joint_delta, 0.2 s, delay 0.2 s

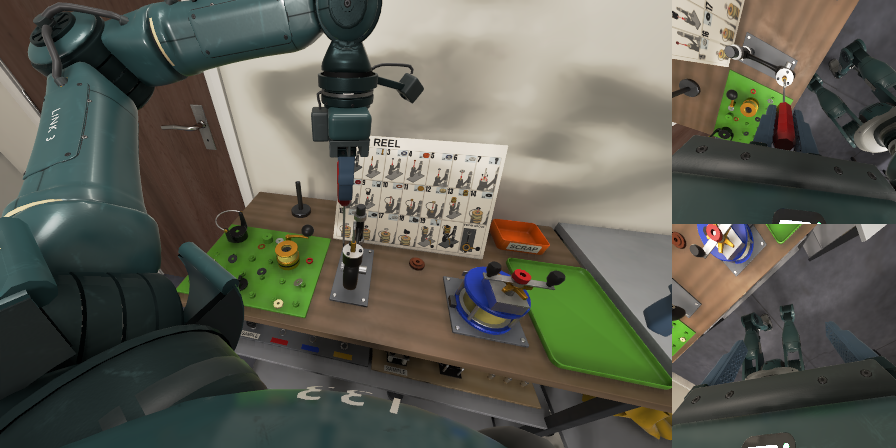R joints 131 45 -94 119 -52 98 -105, 317 -154 317, 0 0 -100, 0 -100 0, 110. L joints 133 56 -106 116 120 -98 7, 359 231 291, 0 0 -100, -78 -63 0, 23. Torso joints 332. Base. Head 37 40. Camera 97 51 481, 61 46 -64, 60 -80 0

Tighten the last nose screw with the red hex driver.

R499500499501499499500500 L541492436480505523936478 T501 B500500500 E499500
